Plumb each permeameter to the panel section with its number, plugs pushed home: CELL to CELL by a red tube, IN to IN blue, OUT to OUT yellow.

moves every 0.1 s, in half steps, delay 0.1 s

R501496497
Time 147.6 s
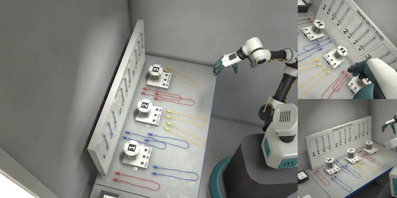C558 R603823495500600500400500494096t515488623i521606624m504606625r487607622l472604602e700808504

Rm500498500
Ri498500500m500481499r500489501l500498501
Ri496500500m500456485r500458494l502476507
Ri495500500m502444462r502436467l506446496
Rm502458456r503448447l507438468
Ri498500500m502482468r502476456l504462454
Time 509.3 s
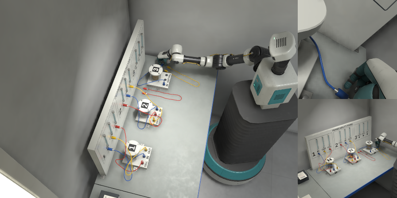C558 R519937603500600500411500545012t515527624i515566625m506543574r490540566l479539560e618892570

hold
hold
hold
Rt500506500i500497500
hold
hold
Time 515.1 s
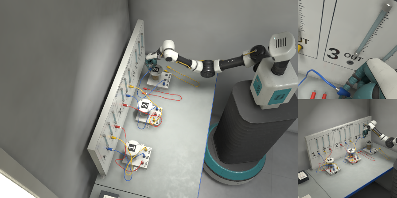C558 R498885551494596473409506542001t516536624i516559626m507545563r490543556l478542551e592876543

R539524457487486504500
R540526459487486504500
R538524459486486502500
R538524459486486502500
R538524459486486502500
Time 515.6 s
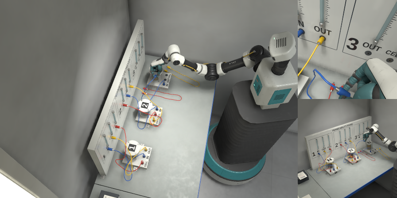C558 R506892540495592462405507531001t516536624i516559626m507545563r490543556l478542551e600886544

R537524458487486504500
R537524458487486504500
R534520464488488503500
R525514473492490502500
R515506484494494501500
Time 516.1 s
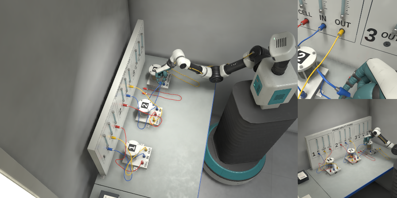C558 R515898531496588452402507520001t516536624i516559626m507545563r490543556l478542551e609894545

R507502492
hold
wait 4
R502498499
hold
hold
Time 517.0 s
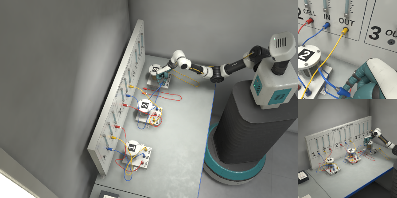C558 R516899530497587450402507518001t516536624i516559626m507545563r490543556l478542551e611896546

hold
R509484496
R519472493
R537450489
R549434486
R557422484
